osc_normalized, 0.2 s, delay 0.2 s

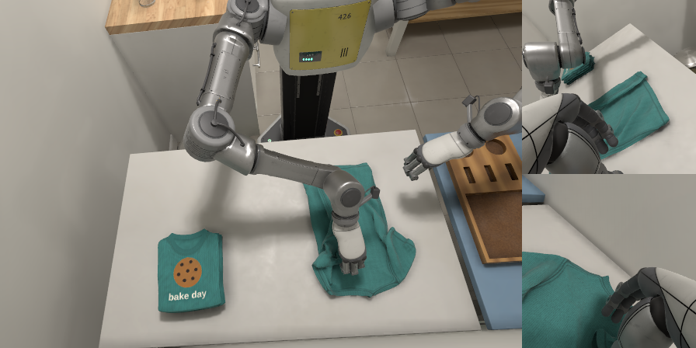R 697 -11 47, -1 -1 -100, 100 9 -1, 45, tips 14 20 134, 25 81 135, 7 82 135, -11 82 131. L 501 210 142, 0 0 -100, -18 98 0, 30, tips 15 -28 134, 25 -73 135, 7 -74 135, -11 -74 131. Base. Camera 868 -201 938, -45 -4 -89, 8 99 -8

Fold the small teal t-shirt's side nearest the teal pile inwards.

[0.002, 0.000, -0.046, 0.000, 0.000, 0.000, 0.14, 0.000, 0.000, 0.000, 0.000, 0.000, 0.000, 0.000, 0.000, 0.000, 0.000, 0.000, 0.000, 0.000, 0.000, 0.000, 0.000, 0.000, 0.000, 0.43, 0.000, 0.000, 0.000, 0.000, 0.000, 0.000, 0.000, 0.000, 0.000, 0.000, 0.000, 0.000, 0.000, 0.000, 0.000]
